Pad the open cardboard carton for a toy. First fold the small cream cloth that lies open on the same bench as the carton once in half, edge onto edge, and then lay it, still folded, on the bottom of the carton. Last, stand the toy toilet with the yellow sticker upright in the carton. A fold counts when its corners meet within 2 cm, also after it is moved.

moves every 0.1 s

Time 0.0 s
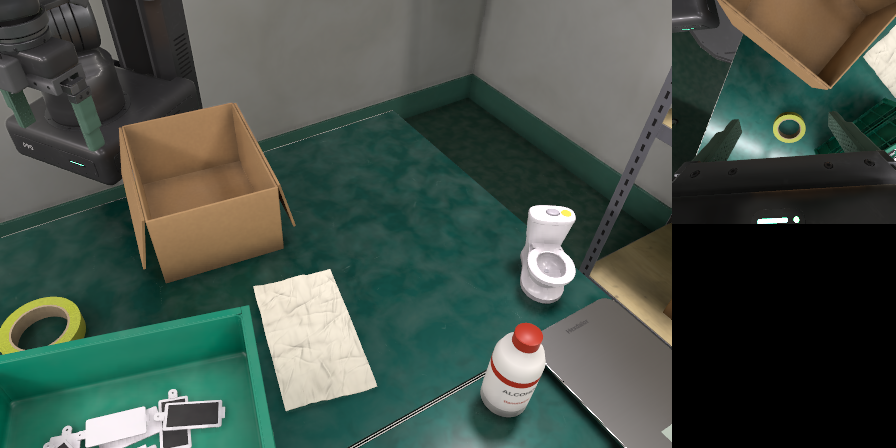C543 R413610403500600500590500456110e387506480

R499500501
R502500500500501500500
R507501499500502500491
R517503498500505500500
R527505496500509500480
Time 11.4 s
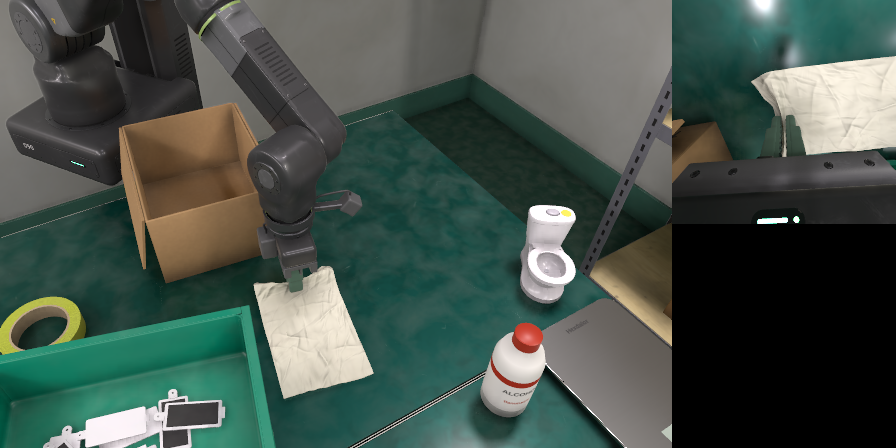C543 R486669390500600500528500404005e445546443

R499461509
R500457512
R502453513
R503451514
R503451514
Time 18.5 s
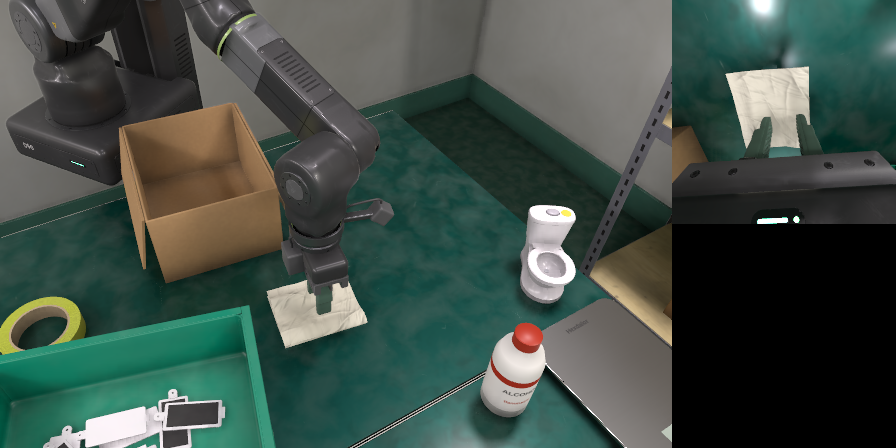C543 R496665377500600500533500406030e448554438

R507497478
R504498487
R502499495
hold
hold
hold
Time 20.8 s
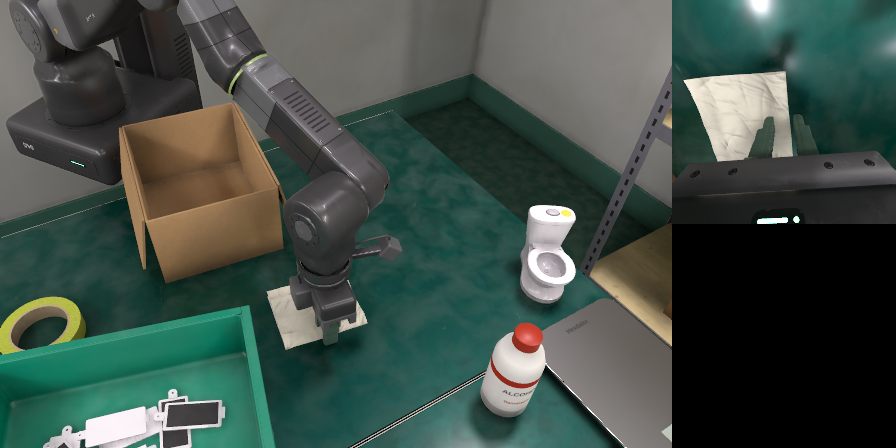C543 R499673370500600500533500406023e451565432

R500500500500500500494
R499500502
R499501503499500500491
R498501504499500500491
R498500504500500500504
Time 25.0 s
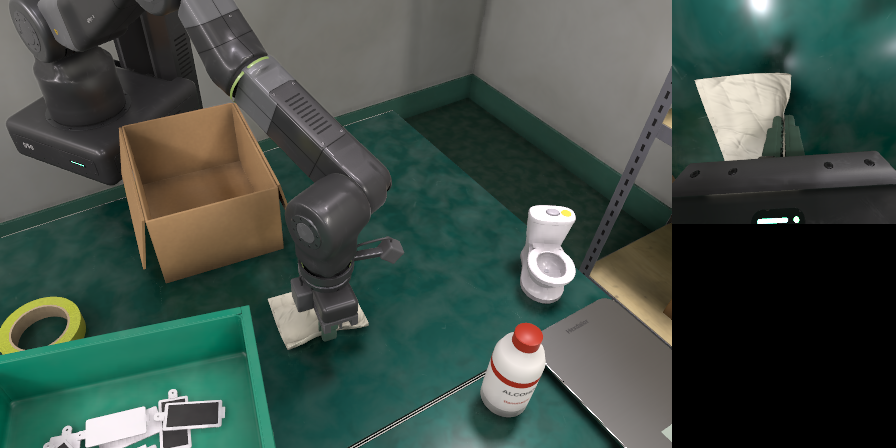C543 R499673369500600500533501406003e452566432

R500501498499500500495
R500501497
R501501497500500499500
R501501497
R500501497
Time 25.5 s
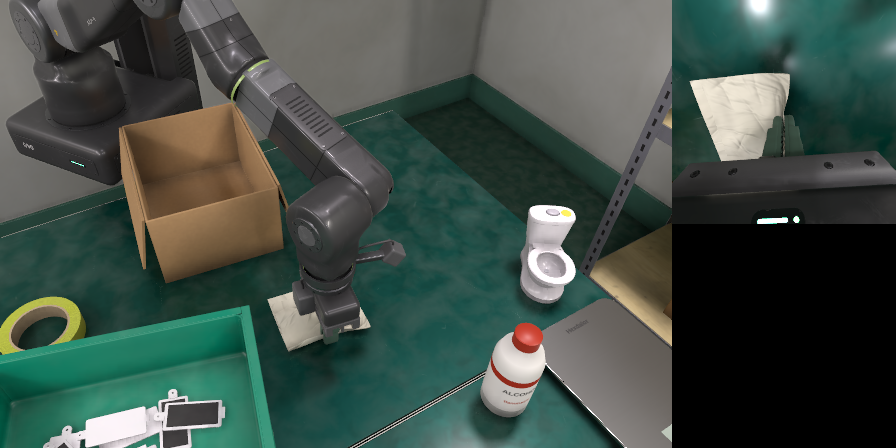C543 R500673367500600500533500406002e452567431

hold
hold
hold
R498496501
R498489503
R497479506
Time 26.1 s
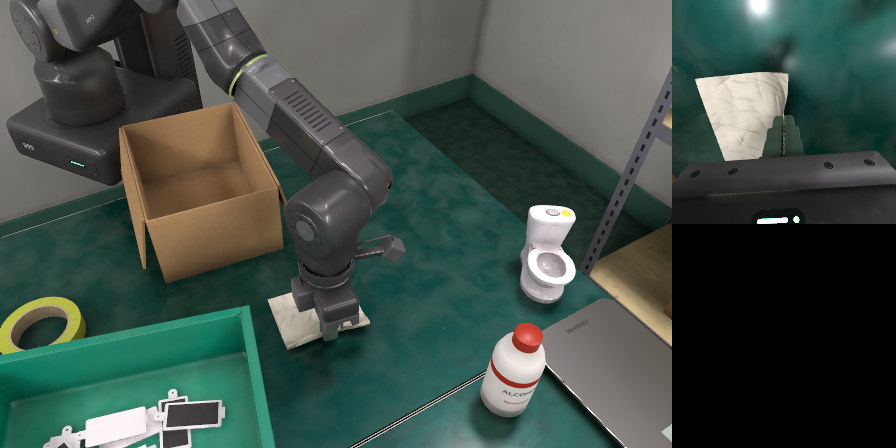C543 R499670368500600500533500406002e451565432

R496471508
R496463509
R497457508
R497452508
R497448507
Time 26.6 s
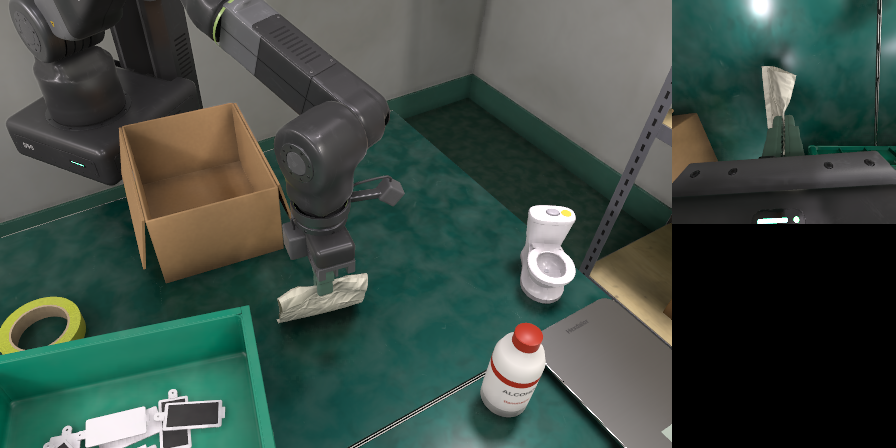C543 R498648372501600500533500406002e446552438

R497446507
R497447507
R495448510
R491450515
R484456523
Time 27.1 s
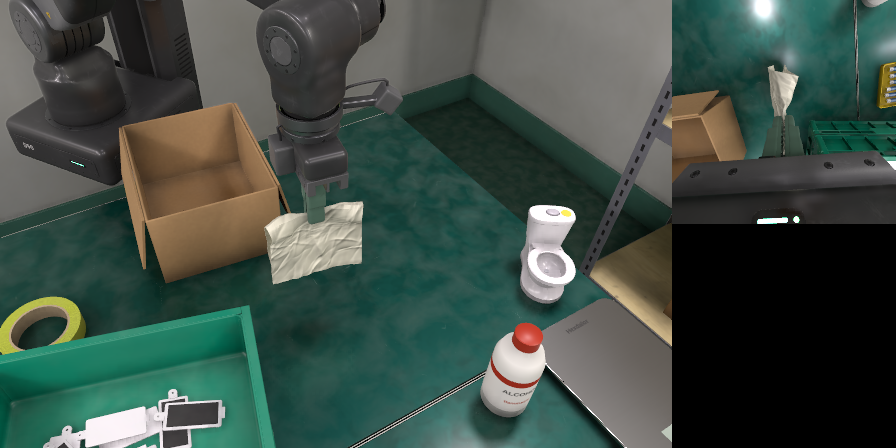C543 R495620378501600500533500406002e438538446

R477464531
R471477537500499501500
R467488542
R466495544
R465498544
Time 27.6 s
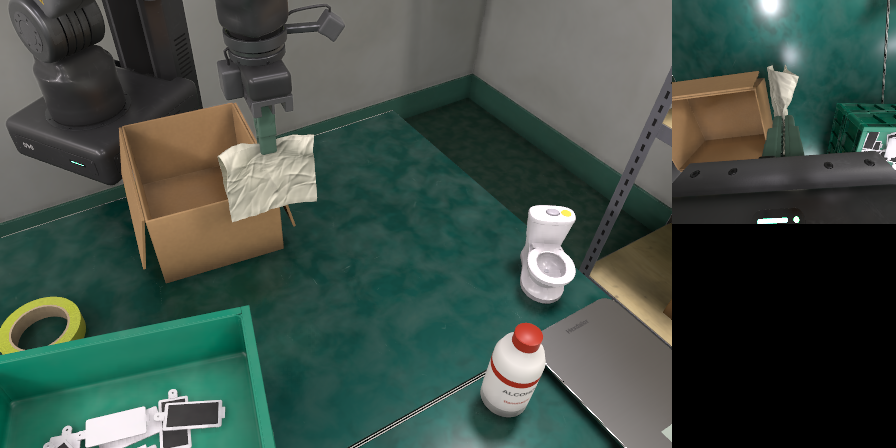C543 R478611400500600499534500406002e422520462

R464500543501499500500
R465500543
R465499544
R465499544
R464499544500499500500
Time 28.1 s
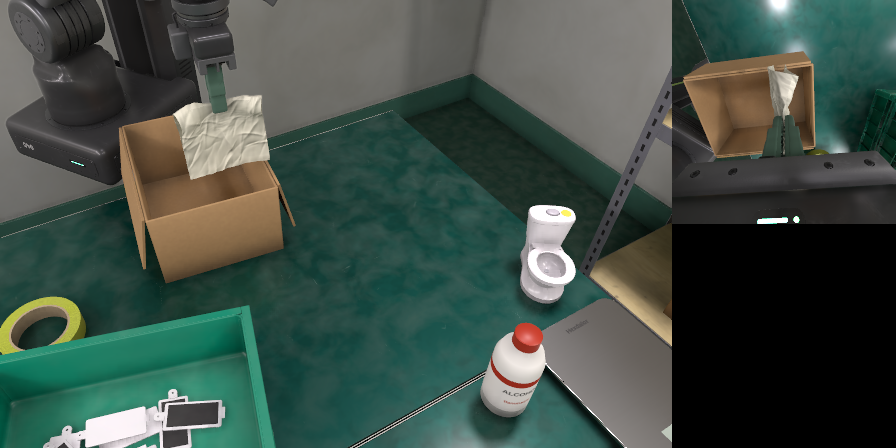C543 R459611424500600500535500406002e404509479

R465499543
R465499543
R466500542
R469500538
R474499532501499500500
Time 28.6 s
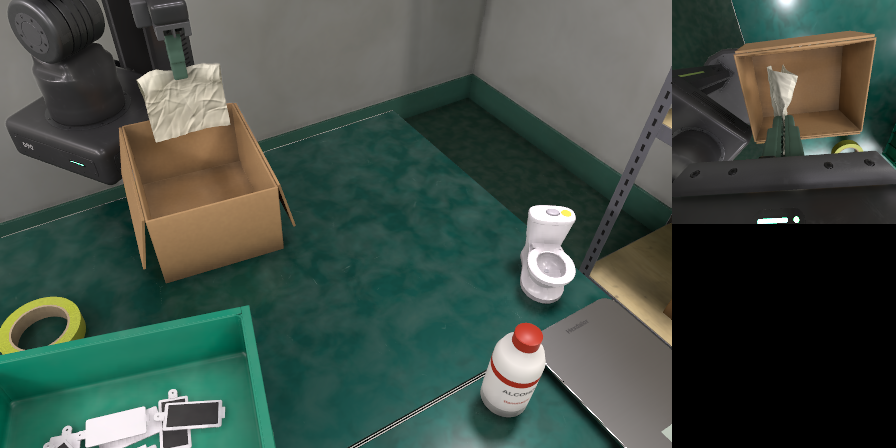C543 R442611446501600500536499407002e382504494

R482499522
R489500513
R495500505
hold
hold
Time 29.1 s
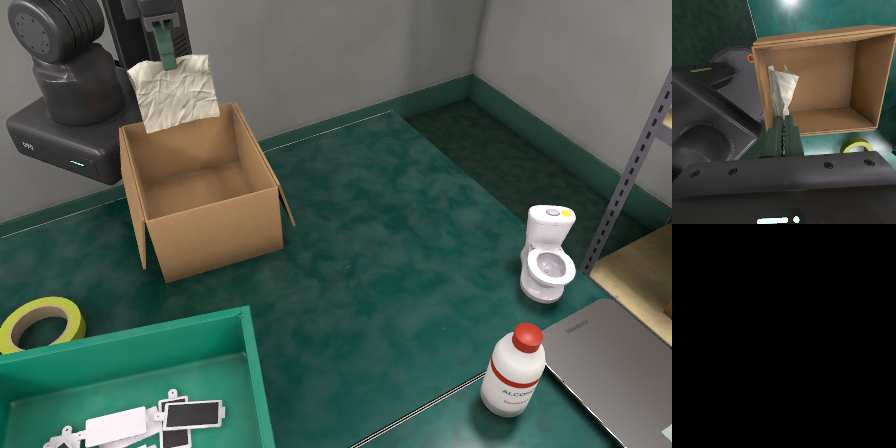C543 R438611451500600500537500407002e374504498

hold
R499500500
hold
R499501500
R500505500
R500512500
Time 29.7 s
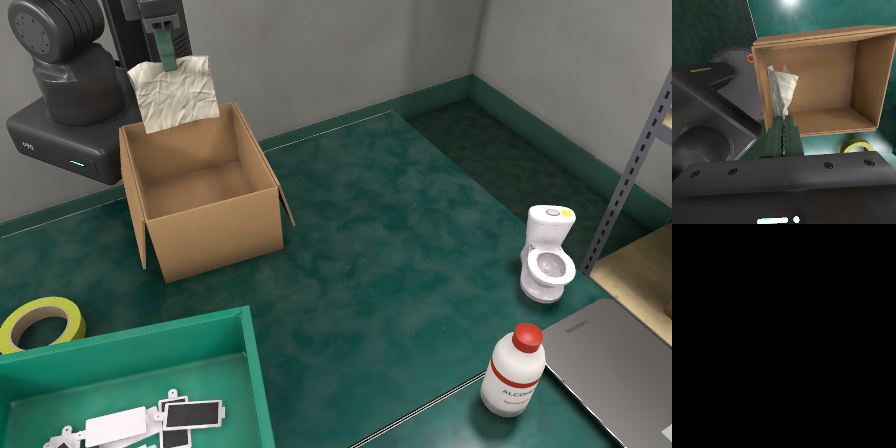C543 R438612451500600500537500407002e375504498

R500523500
R501533501
R502542501
R502546501
R502547500
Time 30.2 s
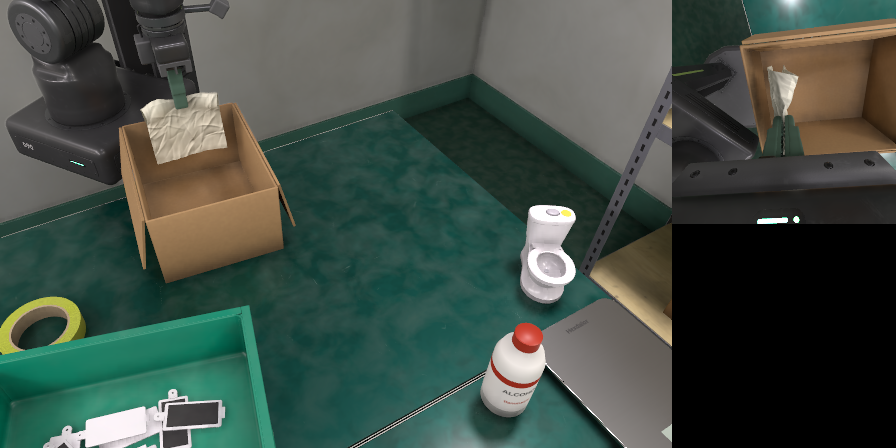C543 R439632452500600500537500407002e390505491

R502546499
R503539493
R505531486
R507524481
R507520479
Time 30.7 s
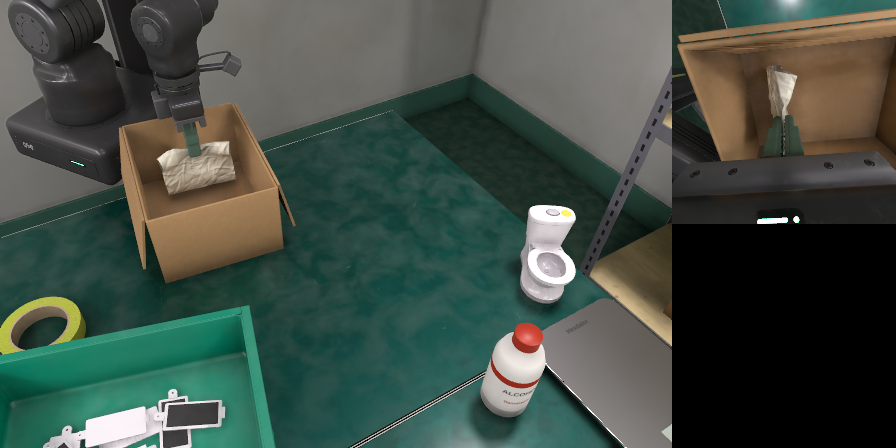C543 R442652446500600501536501407002e413511479

R508517479
R508516479
R508514478499500500500
R507513478
R507512479
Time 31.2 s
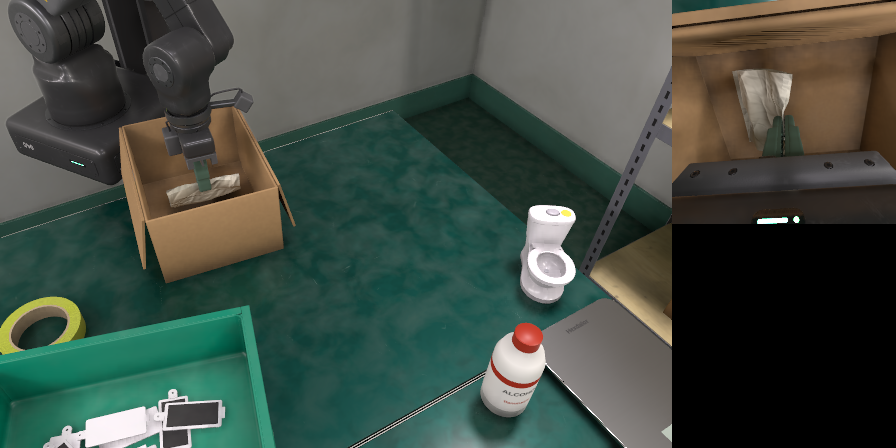C543 R446661434500600500536500407002e424519468

R508512480
R507513481
R506514483
R504513489
R502512495
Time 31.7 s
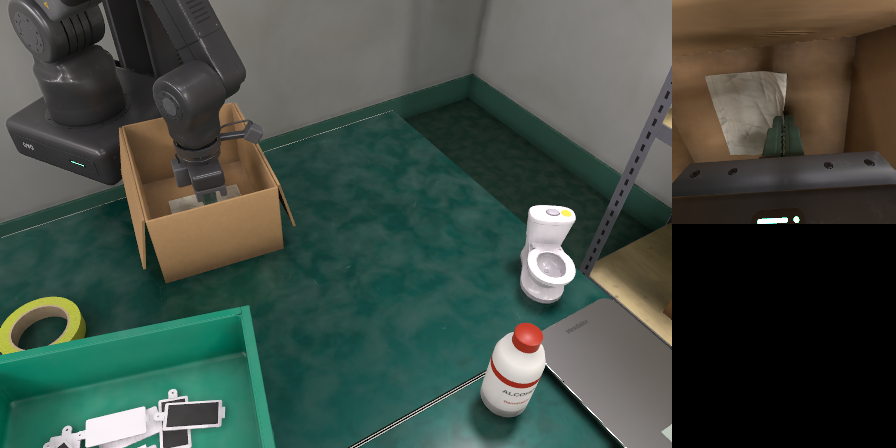C543 R450668425500600500536500407002e431525459

R500511499
R499509499
R499505500
hold
hold
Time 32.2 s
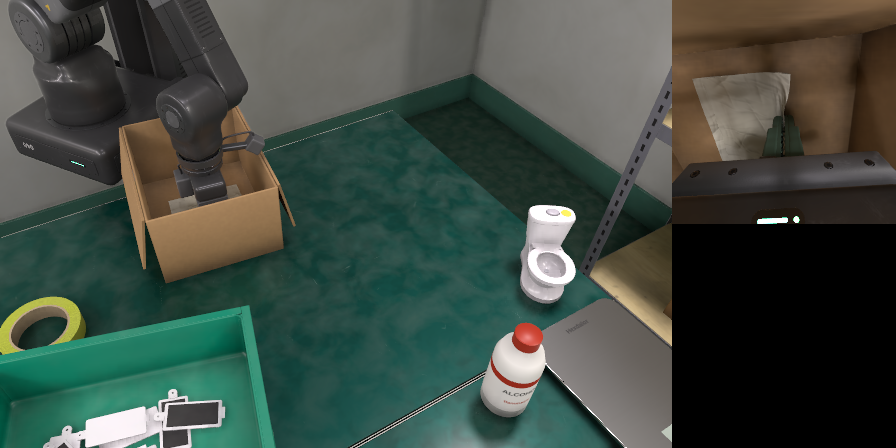C543 R450672424500600500536500407002e433528457

R500500500
R500500500500500500513
R499498500
R499497500500500500528
R499497500
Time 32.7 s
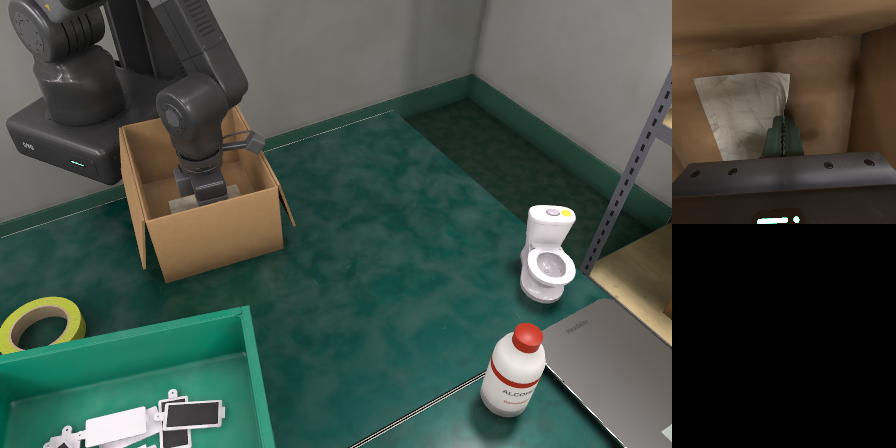C543 R450671424500600500536500407010e433528457

R500497500
hold
R499498500
R499495500
R499491501
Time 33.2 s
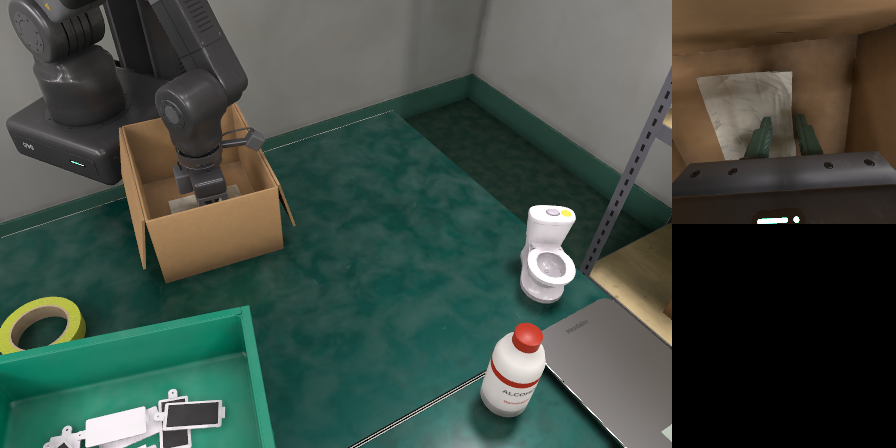C543 R450669424500600500536500407030e432527458

R499484501
R498477502
R498471504
R497468508
R495465510
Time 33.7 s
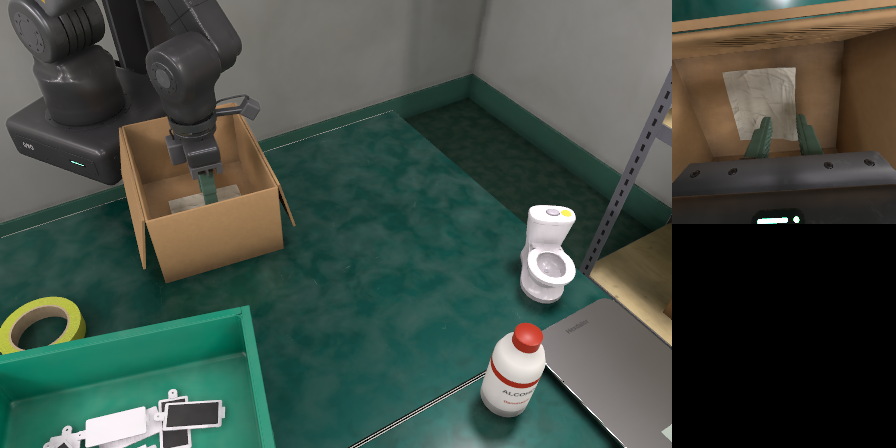C543 R450655427500600500536500407030e423519465

R494465511
R495468510
R496472509
R497480507
R498488504
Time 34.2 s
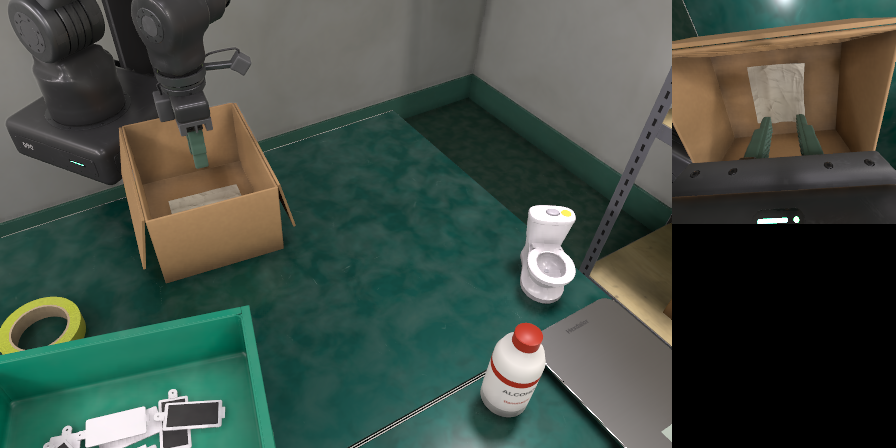C543 R448641432500600500536500407030e409511476

R499495501
hold
hold
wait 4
R499495500
R500488500
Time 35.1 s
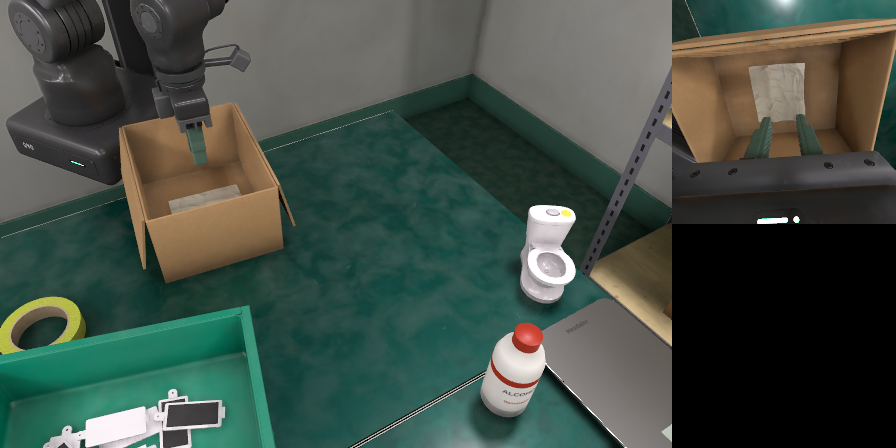C543 R448639432500600500536500407030e408510477

R505477499500501499500
R513471498501501498505
R528478495502503496500
R543489491502505494500
R551497489502506493500
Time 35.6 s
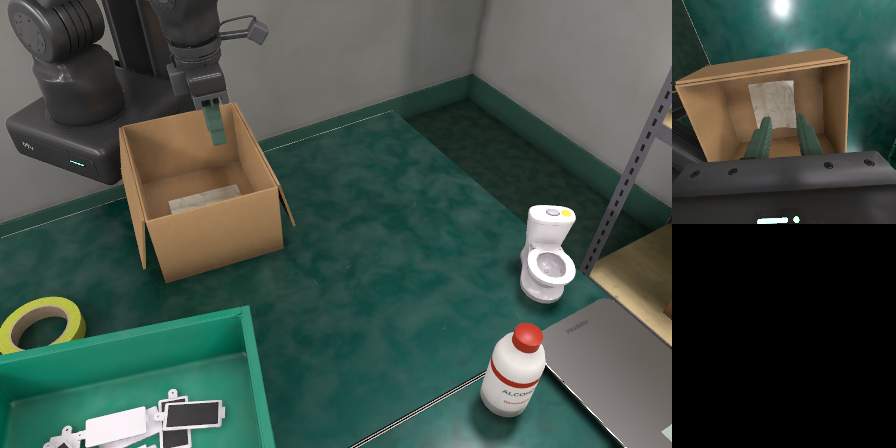C543 R460629429506600502532500405030e407510478

R552500490502506492512
R552502490502506491500
R552502490502506491500
R552502489502506492500
R553501489502506492508
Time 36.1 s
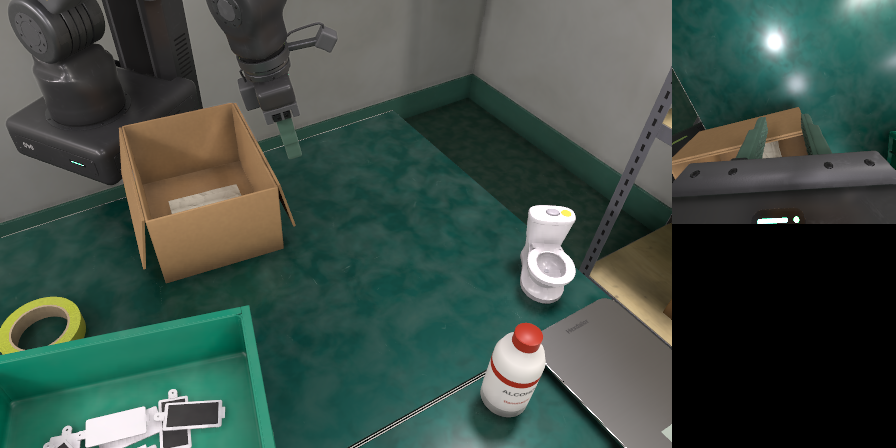C543 R489630423520598504521500402042e422517471

R553501490502506491500
R552501490501506491500
R552502490501506491500
R552502490501506491508
R552501489500506492500
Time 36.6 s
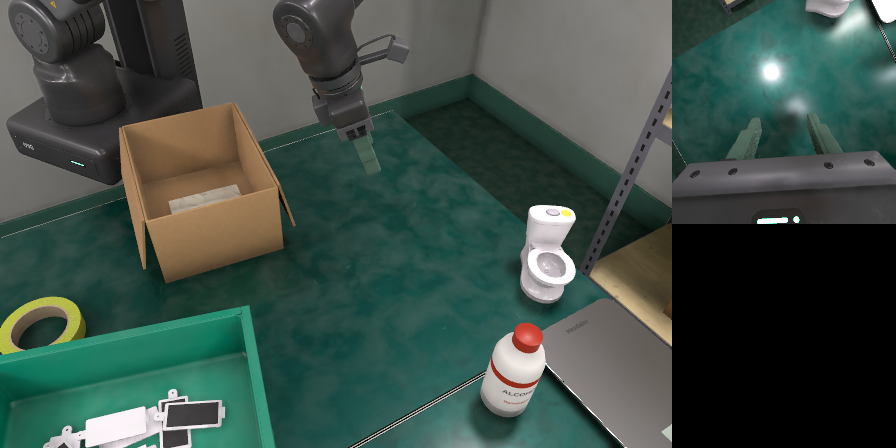C543 R518631417535593504510500400058e436526465

R552501489500506492500
R552501490500506491500
R552501489500506491508
R552501489500506491500
R552502490500506491504
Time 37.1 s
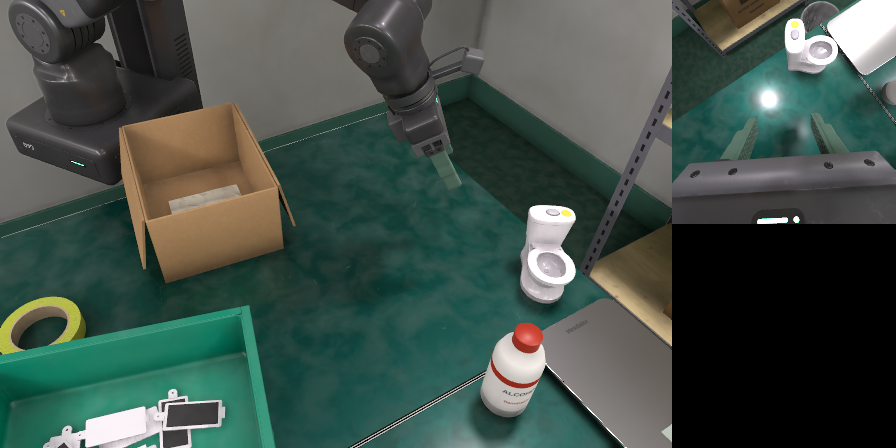C543 R548632411549587499498500400066e451540461

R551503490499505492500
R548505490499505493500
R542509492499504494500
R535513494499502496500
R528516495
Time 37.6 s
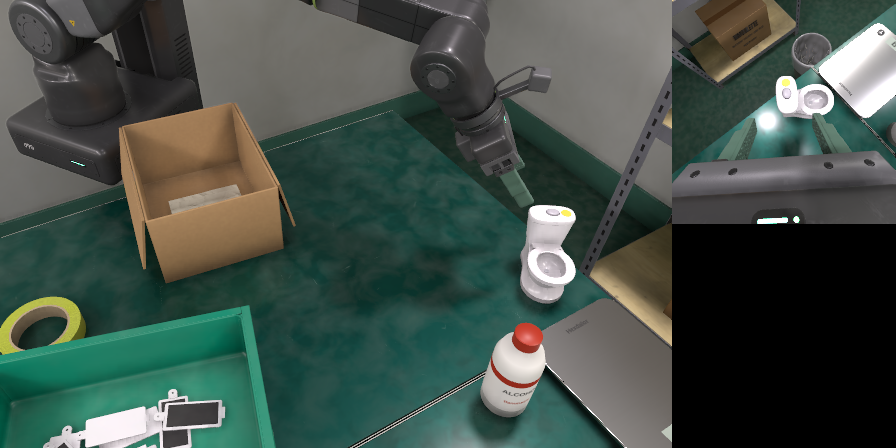C543 R572636407558582494491500400070e465559459

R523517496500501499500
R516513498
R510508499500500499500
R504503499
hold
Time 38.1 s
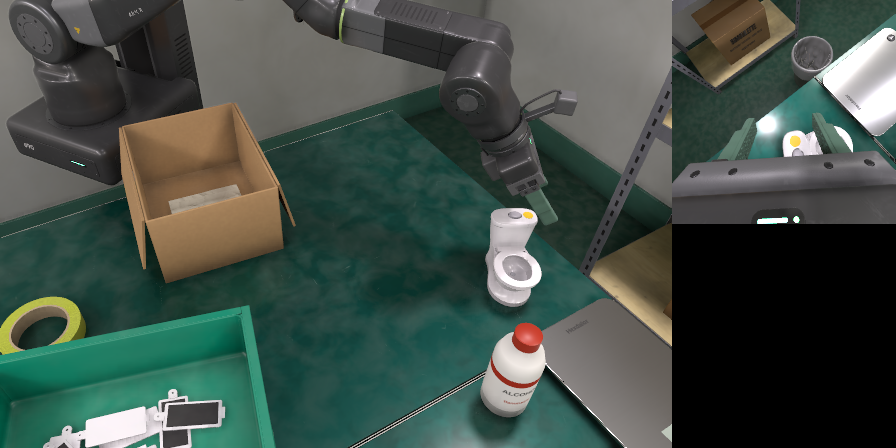C543 R581643405558581494490500400070e471571458

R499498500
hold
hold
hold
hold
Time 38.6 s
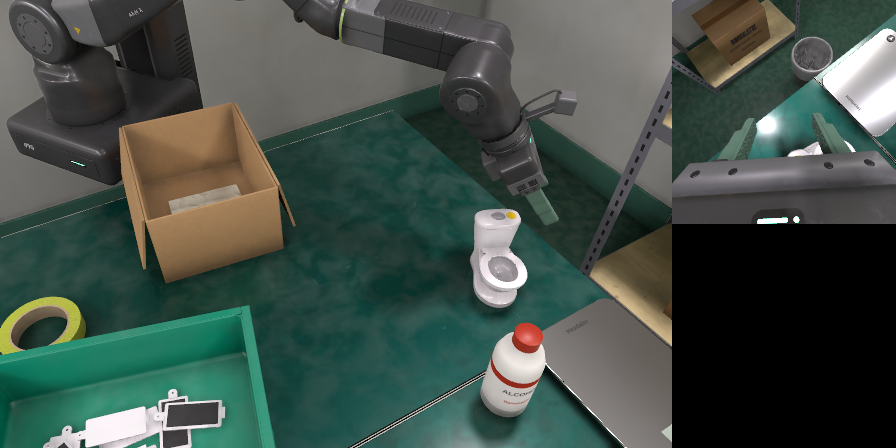C543 R581643405558581494490500400070e471571458

hold
R495498500500499502500
R491497499500498504500
R484495497501496508500
R478495497501494512500
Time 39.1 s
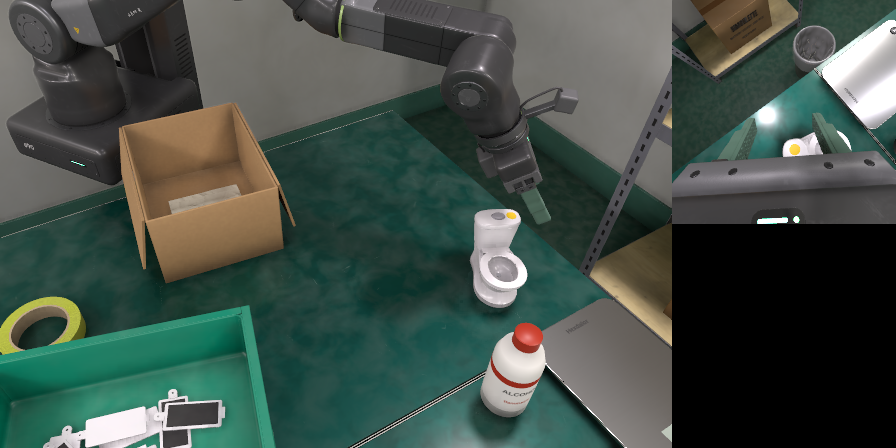C543 R576641405551586497495500400070e470571457

R474496496500493514500
R473498496500493514500
R474500496500494514500
R476502497499494513500
R482502498499496510500
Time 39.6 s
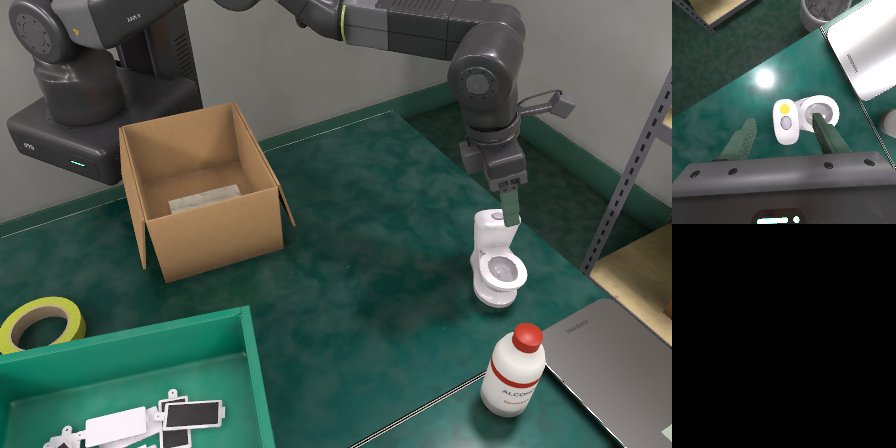C543 R563642403528596501507499400070e470574454

R488501499500497506500
R493500500
R497500500500500501500
hold
hold
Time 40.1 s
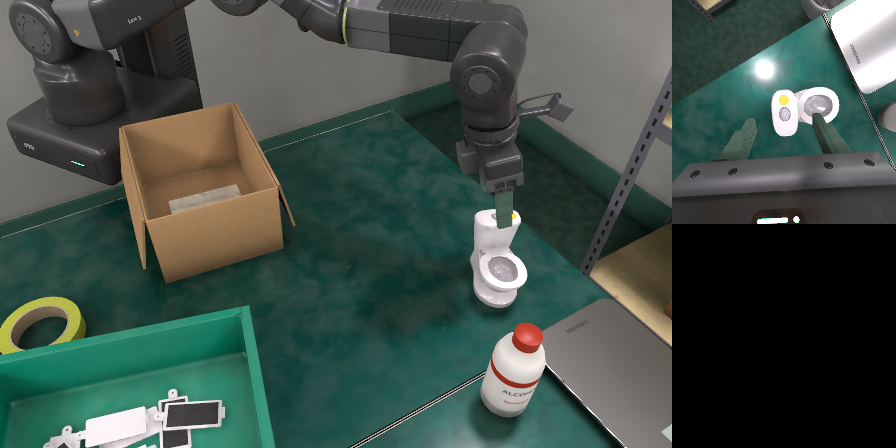C543 R561642402524597502508500400070e471575454

R500504501
R501509501
R502514501
R503517500
R503519500
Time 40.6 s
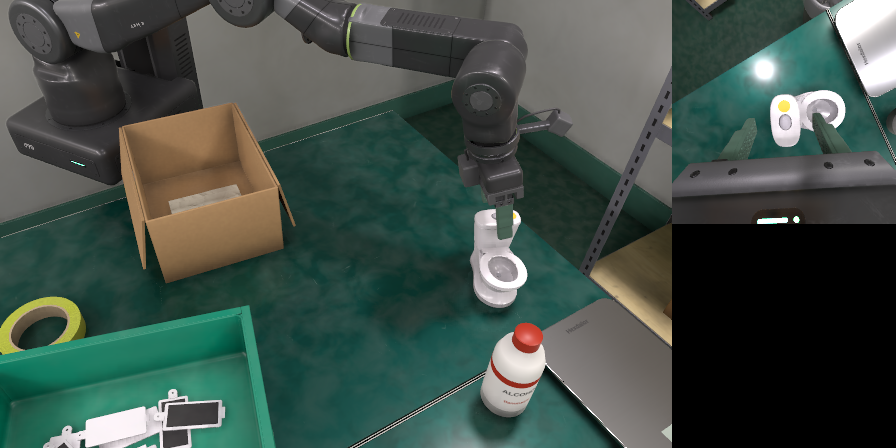C543 R563649403524597502508500400070e472579454

R503519501
R503515501
R501511500
R499505500
hold
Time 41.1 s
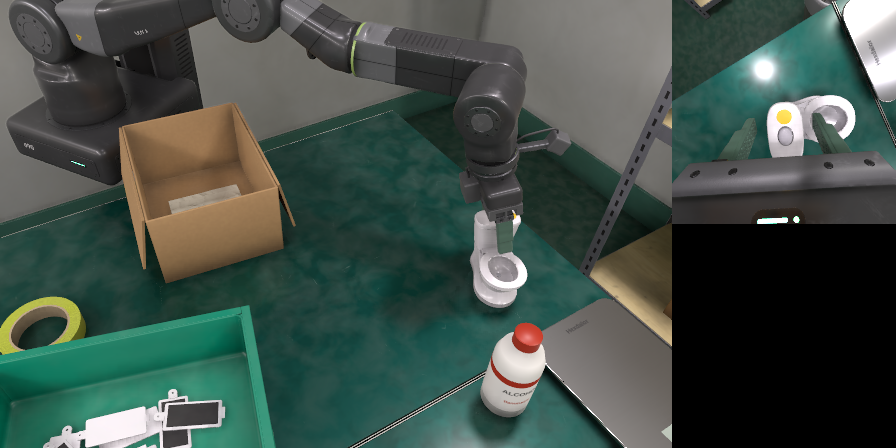C543 R564655403524597502508500400070e474585453

hold
R499499500500501500494
hold
R499500500500500500494
hold
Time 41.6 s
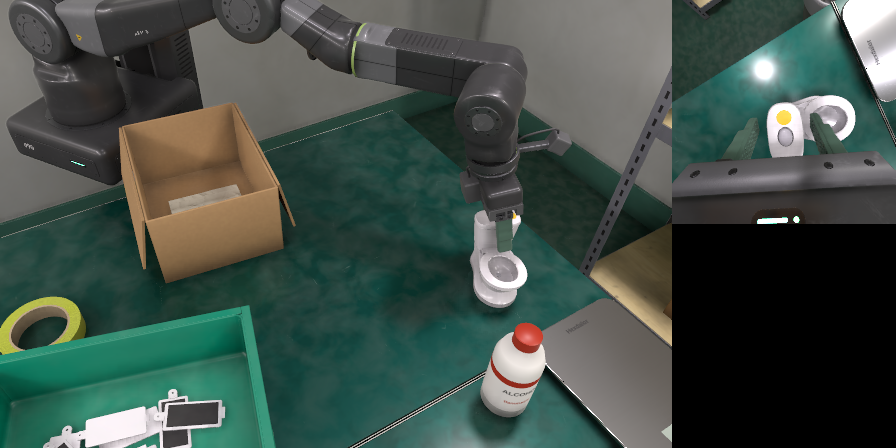C543 R565656403524597502508500400064e474585454

R498499500500500500494
hold
R498499501500500500494
R499499501500500500494
R499499500
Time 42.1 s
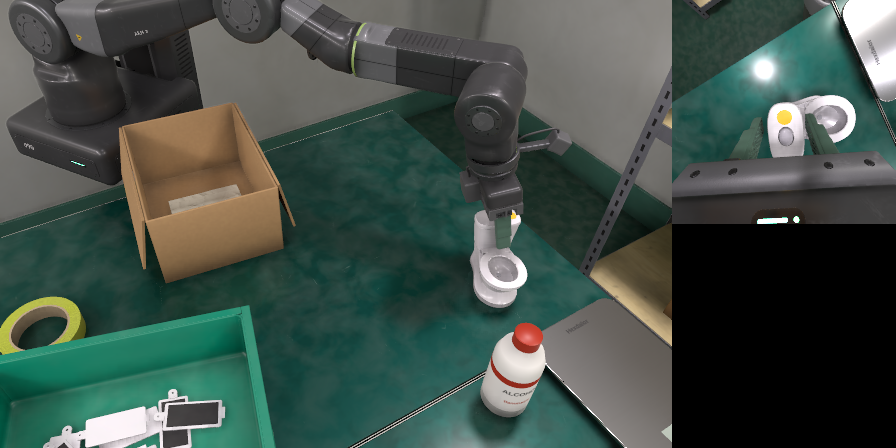C543 R565655403524597502508500400052e474585454

R498499500500500500494
R498499500
R499499500500500499494
hold
R498499500500500500494
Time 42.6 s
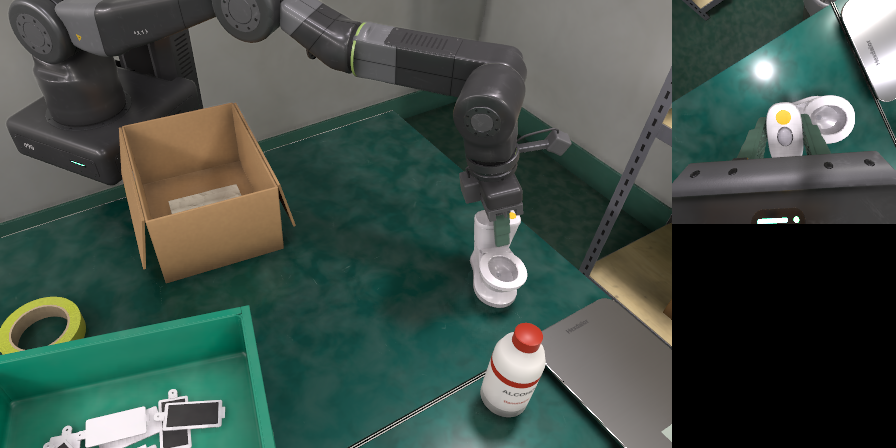C543 R565655403524597502508500400037e474585453

hold
R498499501500500500494
hold
R499499500500500500494
R499499500
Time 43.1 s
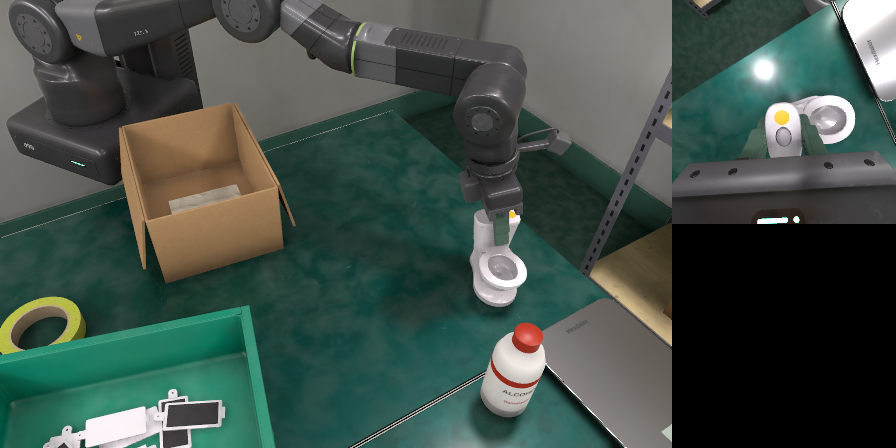C543 R565655403524597502508500400036e474585454

hold
hold
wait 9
R498493500
R498485500
R496474501
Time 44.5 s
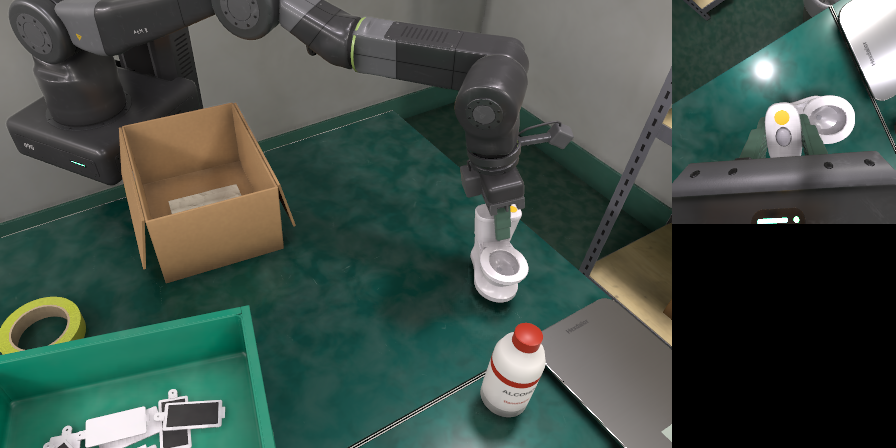C543 R564651403524597502508500400036e474584454

R494464502
R490453503
R486449505
R483448506
R480450506
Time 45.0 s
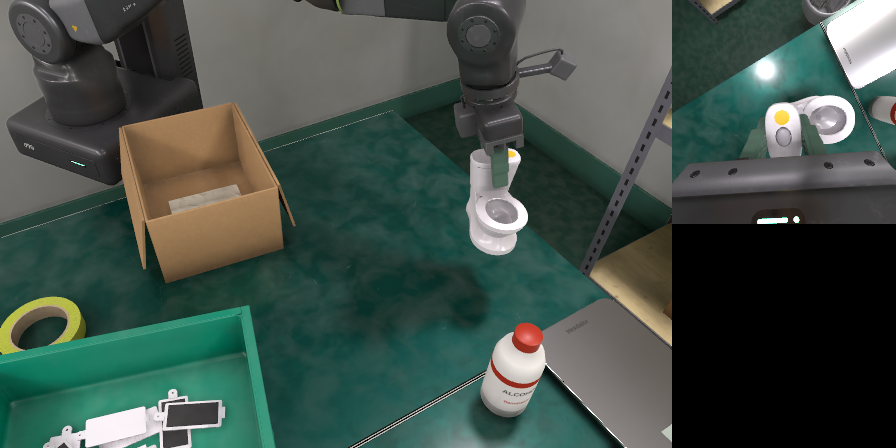C543 R558626405524597502508500400036e468566456

R472456508500499500500
R463464512500497500500
R454477516500497500500
R448490517500496500500
R446497518500496501500
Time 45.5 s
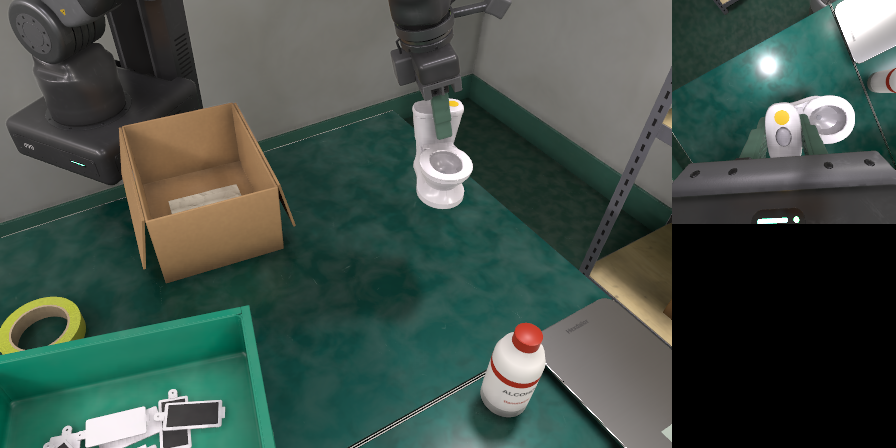C543 R535613413525597503513499401036e449538463

R446500518500496501500
R446501517500496501500
R445501517501496500500
R445501518501496500500
R446500518500496501500
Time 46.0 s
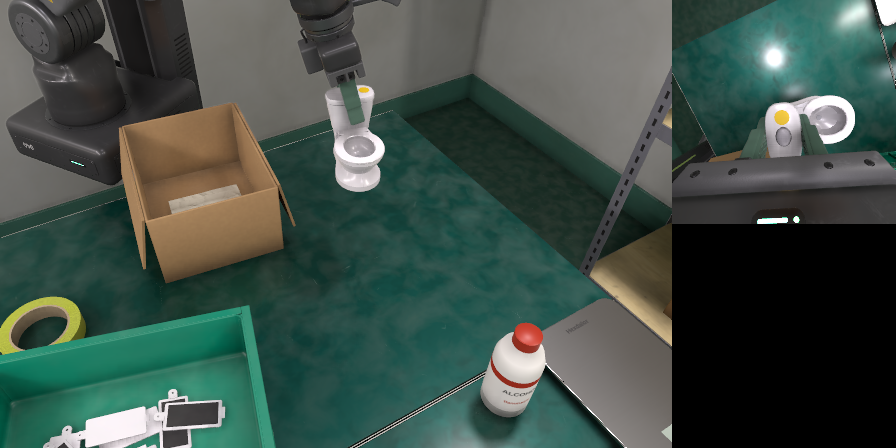C543 R506614423524597505520500402036e427519471

R446500517500496501500
R446501517500496501500
R446501518500496500500
R446500518500495500500
R446500518500495501500
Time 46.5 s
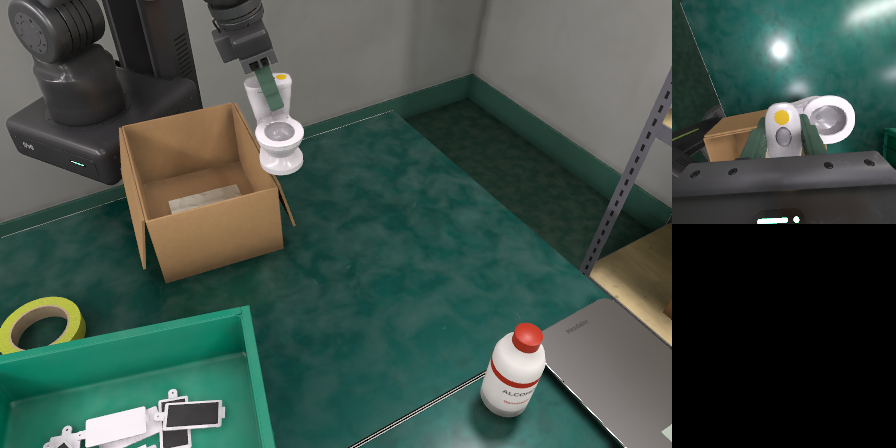C543 R477614433524597506528499404036e406509480

R447501517500496501500
R447501517500496501500
R447500517500496501500
R453500516501497500500
R461500513501497500500
